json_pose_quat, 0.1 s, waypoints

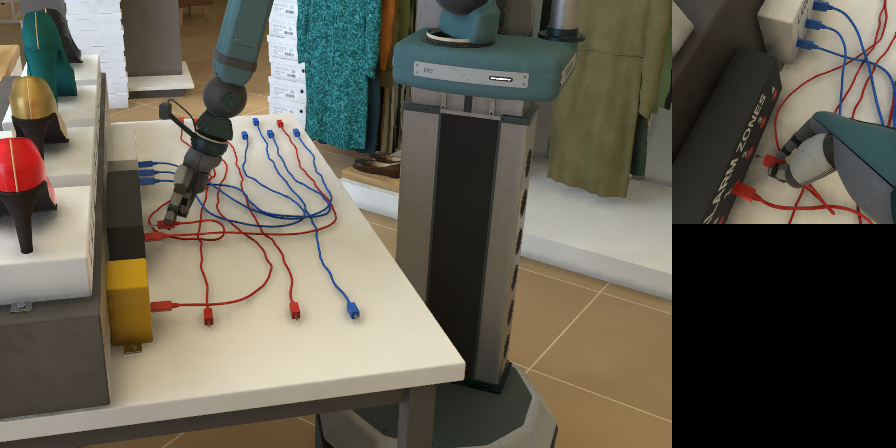R 460 -391 37, 76 -2 -65, -60 -41 -69, 2, tips 16 34 125, 16 58 126, 7 45 62. Base. Camera 1583 372 628, -85 -34 -41, -38 93 2
{"arm": {"position": [0.460, -0.391, 0.037], "rotation": [0.219, -0.759, 0.498, -0.358], "gripper": 0.002, "thumb": [0.016, 0.034, 0.125], "index": [0.016, 0.058, 0.126], "middle": [0.007, 0.045, 0.062]}, "base": [0.000, 0.000, 0.000]}

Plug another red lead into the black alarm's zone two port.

{"arm": {"position": [0.463, -0.396, 0.037], "rotation": [0.218, -0.759, 0.499, -0.357], "gripper": 0.000, "thumb": [0.016, 0.043, 0.122], "index": [0.017, 0.049, 0.123], "middle": [0.007, 0.045, 0.063]}}
